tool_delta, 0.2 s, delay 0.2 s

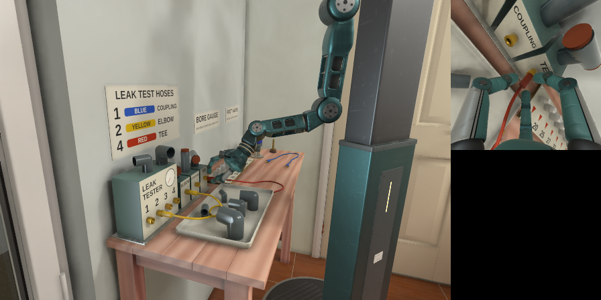R -41 343 961, -70 66 26, -1 -38 93, 32, tips 0 -24 152, 21 12 152, -21 12 152. Base. Camera 1211, 0 24 97, 100 -1 0

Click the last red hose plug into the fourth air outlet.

R492509452509506491495t500504500i497498500m504498500 B500500500
